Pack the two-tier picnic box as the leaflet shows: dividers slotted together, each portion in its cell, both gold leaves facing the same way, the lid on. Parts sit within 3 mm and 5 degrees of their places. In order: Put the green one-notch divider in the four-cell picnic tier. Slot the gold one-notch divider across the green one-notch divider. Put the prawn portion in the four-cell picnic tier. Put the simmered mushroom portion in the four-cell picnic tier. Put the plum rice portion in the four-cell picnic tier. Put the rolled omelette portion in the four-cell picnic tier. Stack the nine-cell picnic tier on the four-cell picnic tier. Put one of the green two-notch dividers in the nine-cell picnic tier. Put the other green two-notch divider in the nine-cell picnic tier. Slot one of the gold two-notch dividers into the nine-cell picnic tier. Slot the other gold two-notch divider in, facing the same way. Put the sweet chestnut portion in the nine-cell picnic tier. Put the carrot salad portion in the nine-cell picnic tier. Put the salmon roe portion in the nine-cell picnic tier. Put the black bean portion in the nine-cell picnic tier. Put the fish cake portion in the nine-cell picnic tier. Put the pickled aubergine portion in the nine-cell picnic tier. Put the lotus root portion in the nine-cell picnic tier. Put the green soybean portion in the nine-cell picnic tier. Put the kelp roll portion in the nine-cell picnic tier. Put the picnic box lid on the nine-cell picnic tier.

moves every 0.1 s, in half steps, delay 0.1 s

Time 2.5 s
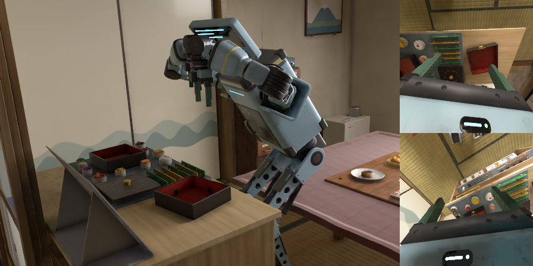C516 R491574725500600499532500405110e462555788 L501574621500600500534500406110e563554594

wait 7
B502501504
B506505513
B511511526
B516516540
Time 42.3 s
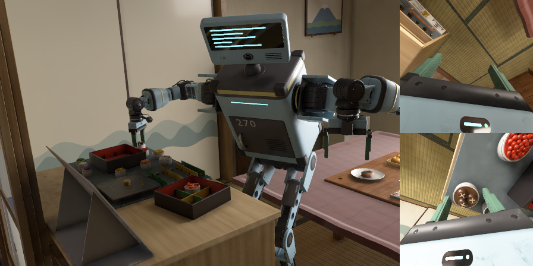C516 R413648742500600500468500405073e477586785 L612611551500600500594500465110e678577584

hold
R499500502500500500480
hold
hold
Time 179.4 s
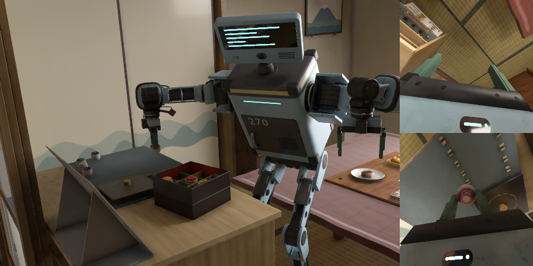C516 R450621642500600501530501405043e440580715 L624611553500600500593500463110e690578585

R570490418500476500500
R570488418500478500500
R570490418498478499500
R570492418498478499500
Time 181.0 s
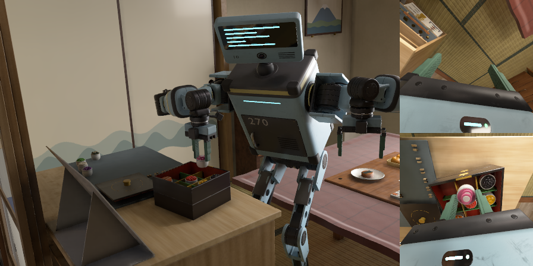C516 R497617588500600500573500432043e462577656 L624611553500600500593500463110e690577585

hold
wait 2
R500512500
R502526501
R502542501
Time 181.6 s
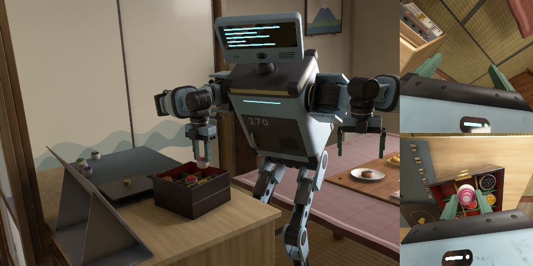C516 R497620588500600500573500432043e462579656 L624611553500600500593500463110e690577585

R500550500
R500548500
R499538502
R500524500
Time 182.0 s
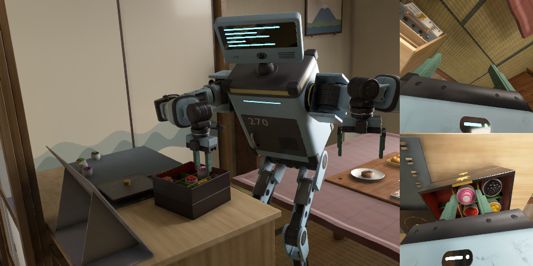C516 R497630588500600500573500432043e462584657 L624611553500600500593500463110e690577585

R500516500
R500508500
hold
hold
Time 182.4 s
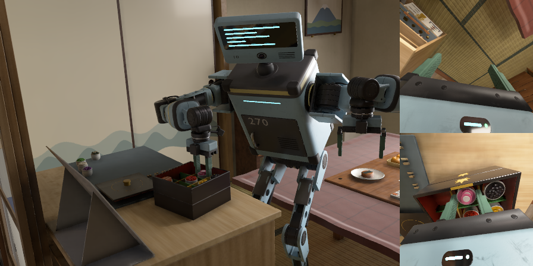C516 R497632588500600500573500432043e462585657 L624611553500600500593500463110e690577585

R500502500500500500514
R500502500500500500506
hold
hold
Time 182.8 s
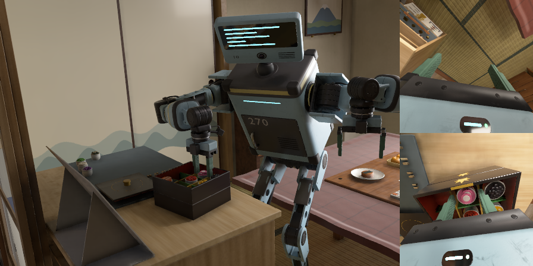C516 R497632588500600500573500432049e461585657 L624611553500600500593500463110e690577585

hold
hold
R500490500
R500474500
R500452500
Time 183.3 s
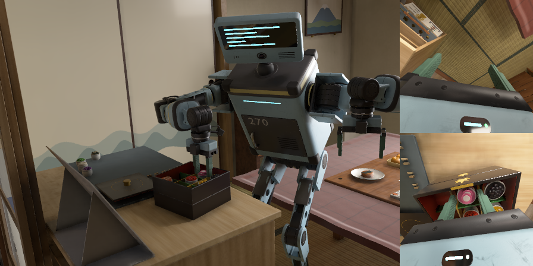C516 R497630588500600500573500432049e461584657 L624611553500600500593500463110e690577585

R500442500
R500448500
R500466500
R500484500
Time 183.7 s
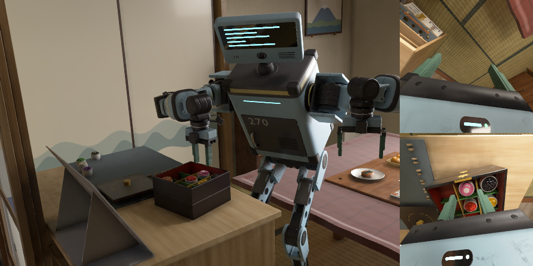C516 R497620588500600500573500432049e462579656 L624611553500600500593500463110e690577585

hold
hold
B501499500
B508495500
B521488500
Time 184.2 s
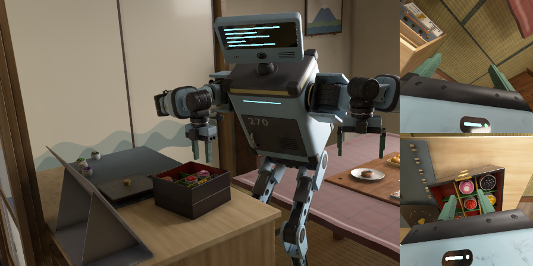C516 R497618588500600500573500432049e462578656 L624611553500600500593500463110e690577585

B534480501
B542475501
B543475501
B535480500
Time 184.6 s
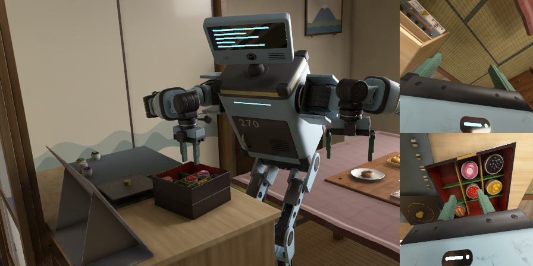C516 R480619581500600500573500432049e443578648 L608611546500600500593500463110e672577577

R506496502 B522487500
hold
hold
hold
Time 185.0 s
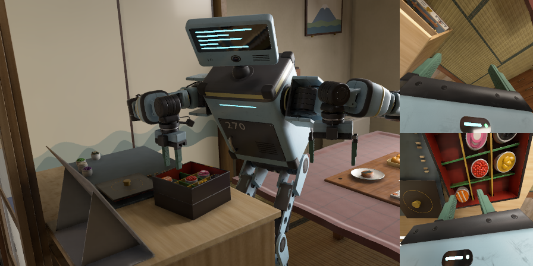C516 R471619577501600500573500432049e437578645 L598611542501600500593500464110e665577574

hold
hold
hold
hold
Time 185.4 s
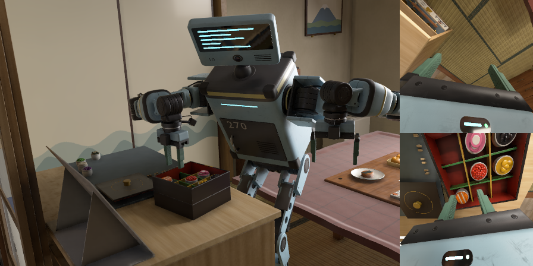C516 R473618578500600500573500432049e438578645 L600611543500600500593500464110e666577575

R492500508500502500510
R477502516500506500500
R458506532500512500500
R442506546500518500500
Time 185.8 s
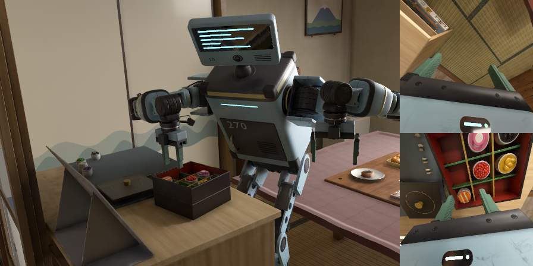C516 R470619579500600500572500430059e436579647 L600611543500600500593500464110e666577575

R426508558500522500500
R416508564500524500500
R413508567500524500500
R411510567502524501500
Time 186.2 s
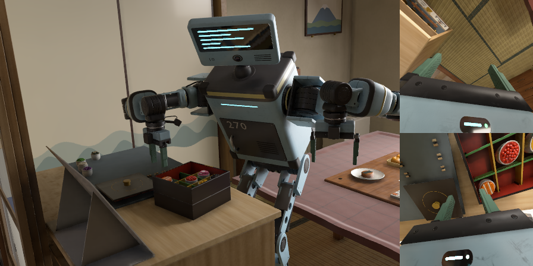C516 R453620593500600499558499419059e423581667 L600611543500600500593500464110e666577575

R413510565502524501500
R413508565500526500500
R413508567500526500500
R413510567502524501500
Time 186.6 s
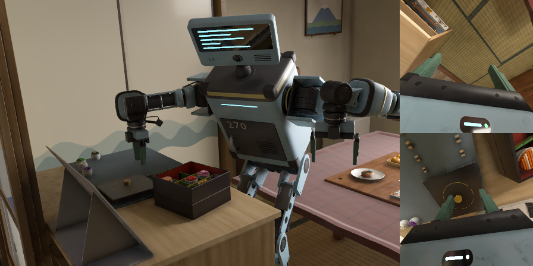C516 R436622605500600499544499410059e419582680 L600611543500600500593500464110e666577575

R413510567502524501500
R413510565500524500500e492494573
R413510565500526500500
R413508567500526500500
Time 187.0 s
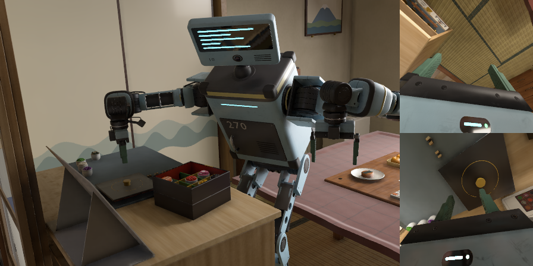C516 R417624620501600500527500404059e416582697 L600611543500600500593500464110e666577575

R413510565501524502500
R413510565501524502500
R411510567500526500500
R411508567500526500500
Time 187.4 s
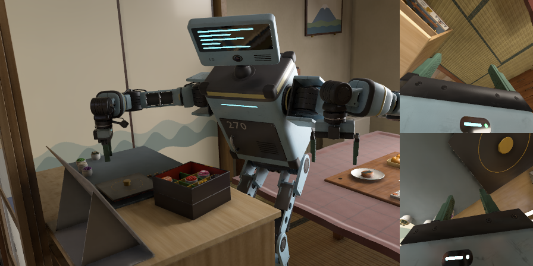C516 R398626635500600500508500400059e416582709 L600611543500600500593500464110e666577575

R413510565499524502500
R413510565499524502500
R421508561502522501500
R434506552502520501500
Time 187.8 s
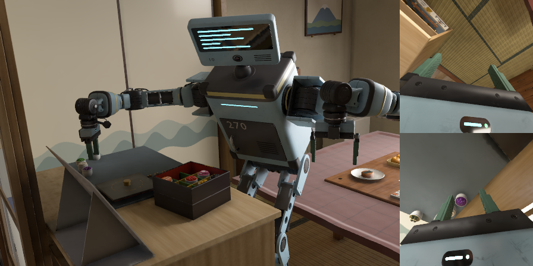C516 R378629649500600499489499401059e417582716 L600611543500600500593500464110e666577575

R453504537499514502500e499490504
R471504521499508502500e499492502
R487500509
hold
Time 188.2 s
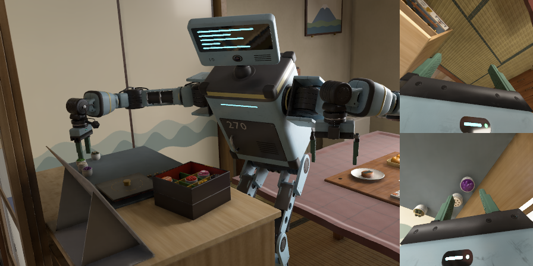C516 R367630658500600500478500403059e417581717 L600611543500600500593500464110e666577575

R498500499
hold
R500500500
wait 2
R501510498
